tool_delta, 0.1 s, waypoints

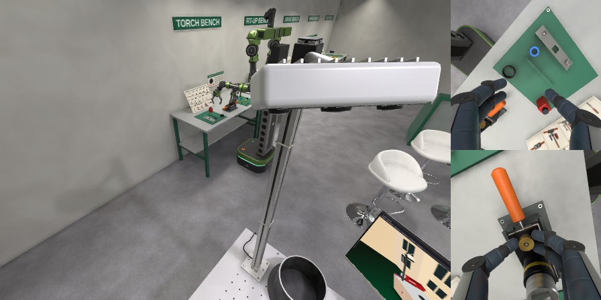R 117 996 2481, 1 100 0, 55 0 -83, 20, tips 0 -20 144, 12 17 146, -12 18 145. L -95 891 2179, 0 100 0, -100 0 -1, 62, tips 0 40 146, 12 -39 147, -12 -39 147. Base. Camera 1866, 1 59 81, 100 -1 0

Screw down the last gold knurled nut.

R499501500500500422499t500499501i500500500m500500500 L500500500500501500501t500500500i500500500m500500500 B500499500
